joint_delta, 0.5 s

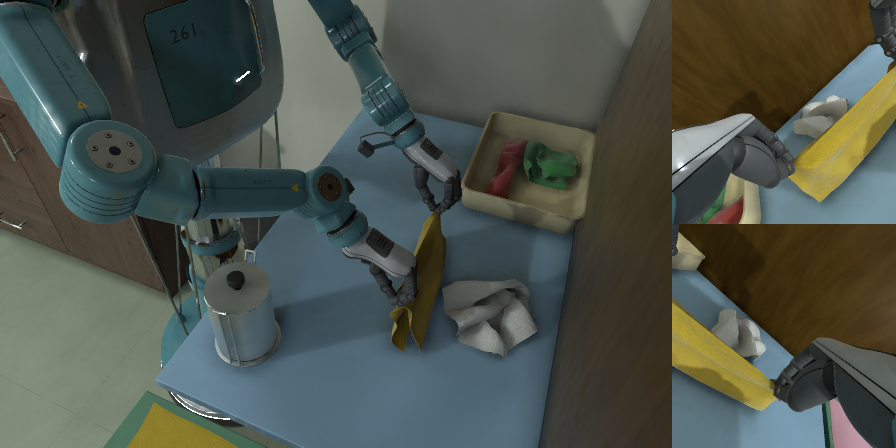R joints 64 17 -100 78 17 -50 82, 533 -31 915, 12 3 -99, 97 22 13, 0, tips 14 45 122, 18 56 124, 5 50 122. L joints 17 29 -42 103 -4 -67 61, 474 192 916, 13 -2 -99, -97 -19 -13, 0, tips 14 -44 122, 19 -55 124, 4 -54 123. Torso joints 456. Base. Camera 791 -495 1582, -45 55 -70, 77 63 0

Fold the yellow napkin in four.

R458507492530458446564500t504519490i501483493m500498499 L452494489505469509524500t504480490i501516493m501505498 B500500500
